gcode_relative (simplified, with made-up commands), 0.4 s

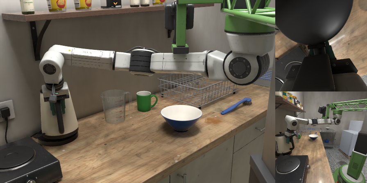R 526 675 164, 31 11 -94, 38 -92 2, 29. Camera -551 279 603, 95 6 -32, 5 -100 -3

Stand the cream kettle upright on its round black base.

G91 G1 X5.4 Y8.9 Z-2.5 A0.1 B0.0 C2.2 S0.0
